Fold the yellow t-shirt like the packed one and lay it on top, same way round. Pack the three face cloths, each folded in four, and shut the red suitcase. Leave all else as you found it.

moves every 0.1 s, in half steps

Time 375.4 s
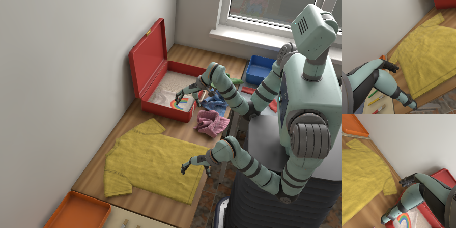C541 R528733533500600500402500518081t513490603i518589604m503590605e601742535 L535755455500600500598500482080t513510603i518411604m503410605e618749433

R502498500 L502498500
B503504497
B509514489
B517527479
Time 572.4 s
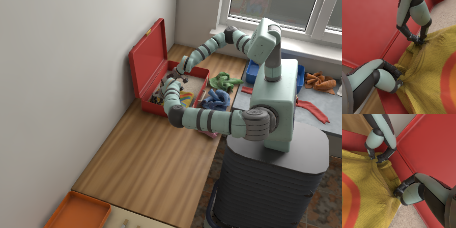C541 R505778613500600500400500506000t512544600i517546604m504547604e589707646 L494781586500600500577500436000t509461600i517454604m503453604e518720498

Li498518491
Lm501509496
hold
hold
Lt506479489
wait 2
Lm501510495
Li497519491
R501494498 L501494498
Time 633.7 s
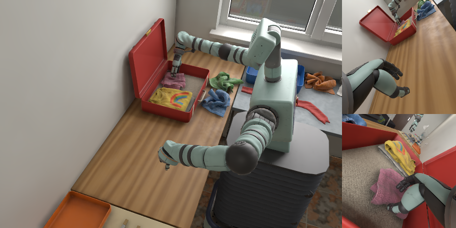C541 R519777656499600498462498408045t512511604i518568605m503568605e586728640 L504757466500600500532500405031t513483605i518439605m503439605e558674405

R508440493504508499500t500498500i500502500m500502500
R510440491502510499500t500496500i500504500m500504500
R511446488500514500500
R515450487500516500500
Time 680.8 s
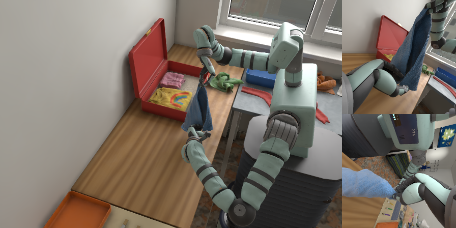C541 R539704531455582464571508430000t514538603i518545605m505541603e574712603 L545751512568538563568500426022t513478604i518444606m503443605e571744406

hold
hold
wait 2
L501498502
L497500505
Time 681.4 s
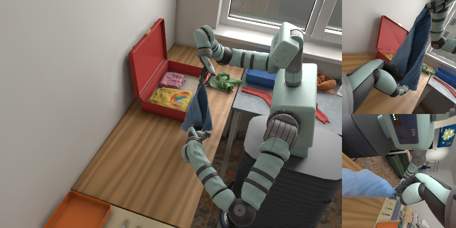C541 R539704531455582464571508430000t514538603i518545605m505541603e574712603 L545751512568538563568500426022t513478604i518444606m503443605e571744406

L497500505
L499500504
L499500504
L499500504
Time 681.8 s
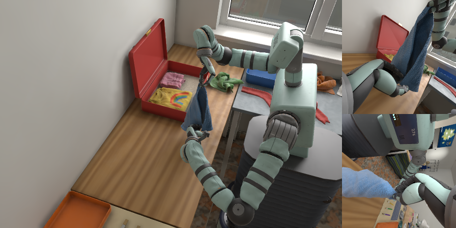C541 R539704531455582464571508430000t514538603i518545605m505541603e574712603 L544752512568538563568500426022t513478604i518444606m503443605e570745407

hold
hold
hold
hold
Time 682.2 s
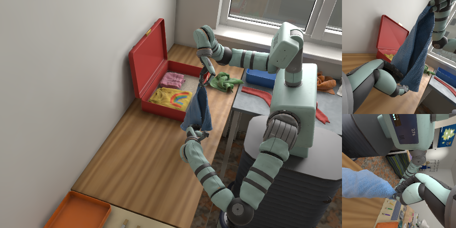C541 R539704531455582464571508430000t514538603i518545605m505541603e574712603 L544752513568538563568500426022t513478604i518444606m503443605e570745407

hold
hold
L499498502
L494498502t500501500i500499500m500499500
L492498500
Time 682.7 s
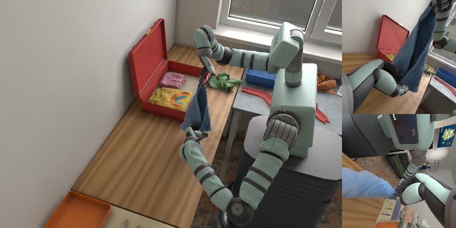C541 R539704531455582464571508430000t514538603i518545605m505541603e574712603 L543752513568538563568500426023t513478604i518443606m503443605e570746408

L489496499i500498500
L487496500t500501500m500499500
L487498500
L489500499
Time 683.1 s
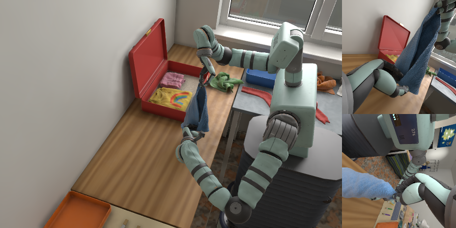C541 R539704531455582464571508430000t514538603i518545605m505541603e574712603 L539753512568538563568500426025t513479604i518442606m503442606e568746409

L494498500
L498496501
hold
hold
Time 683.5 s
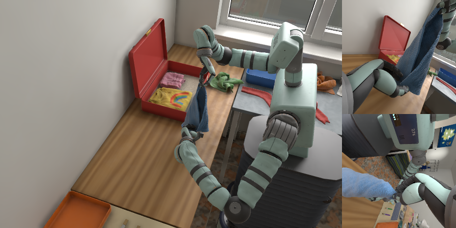C541 R539704531455582464571508430000t514538603i518545605m505541603e574712603 L539753512568538563568500426025t513479604i518441606m503442606e568746409

hold
hold
hold
hold
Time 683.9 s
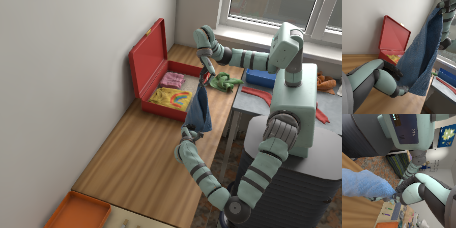C541 R539704531455582464571508430000t514538603i518545605m505541603e574712603 L539753512568538563568500426025t513479604i518441606m503442606e568746409

hold
hold
hold
hold
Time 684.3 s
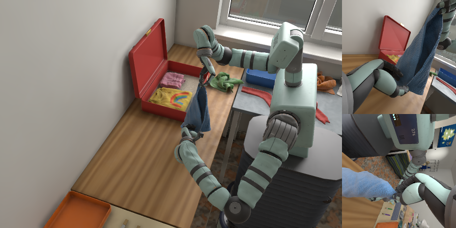C541 R539704531455582464571508430000t514538603i518545605m505541603e574712603 L539753512568538563568500426025t513479604i518441606m503442606e568746409

hold
hold
hold
hold
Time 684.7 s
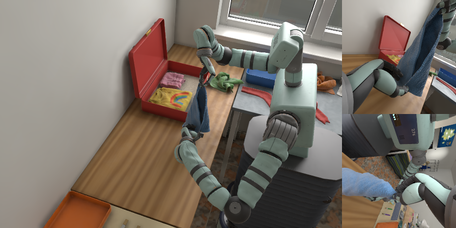C541 R539704531455582464571508430000t514538603i518545605m505541603e574712603 L539753512568538563568500426025t513479604i518441606m503442606e568746409

hold
hold
hold
hold
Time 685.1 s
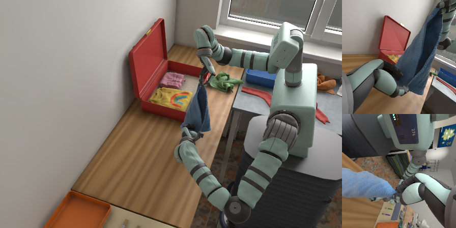C541 R539704531455582464571508430000t514538603i518545605m505541603e574712603 L539753512568538563568500426025t513479604i518441606m503442606e568746409

hold
hold
hold
hold
